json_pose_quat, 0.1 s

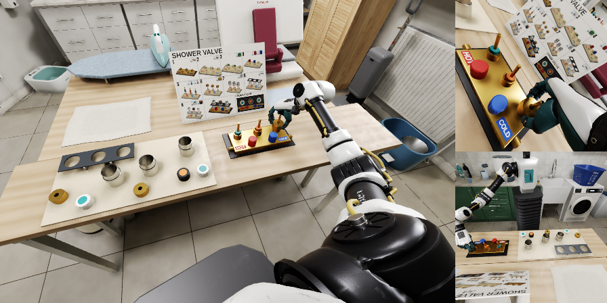R 510 -537 63, -1 0 -100, 96 28 -1, 37, tips 14 20 124, 24 72 125, 5 73 125, -10 40 61, -21 40 55. Base. Camera 81 -44 630, 54 -32 -78, -48 -88 2
{"arm": {"position": [0.510, -0.537, 0.063], "rotation": [0.003, -0.602, -0.799, 0.001], "gripper": 0.037, "thumb": [0.014, 0.020, 0.124], "index": [0.024, 0.072, 0.125], "middle": [0.005, 0.073, 0.125], "ring": [-0.010, 0.040, 0.061], "little": [-0.021, 0.040, 0.055]}, "base": [0.000, 0.000, 0.000]}

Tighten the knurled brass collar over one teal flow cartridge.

{"arm": {"position": [0.511, -0.537, 0.063], "rotation": [0.002, -0.746, -0.666, 0.000], "gripper": 0.023, "thumb": [0.016, 0.040, 0.120], "index": [0.023, 0.063, 0.123], "middle": [0.006, 0.062, 0.122], "ring": [-0.010, 0.040, 0.058], "little": [-0.021, 0.040, 0.053]}}
